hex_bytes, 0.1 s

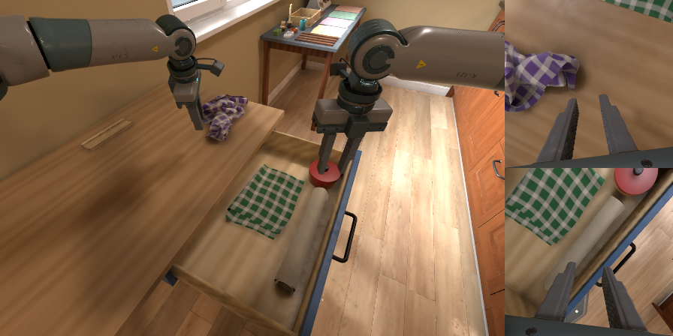R 184 391 379, 0 100 1, 100 0 5, 38. L -162 417 601, 1 97 23, 1 23 -97, 31. Base. Head -6 46. Camera 1378, 0 72 69, 100 0 0

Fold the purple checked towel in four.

7D88237F881A7ED7F9AE17E07C68138167FC82FC29800800800800800
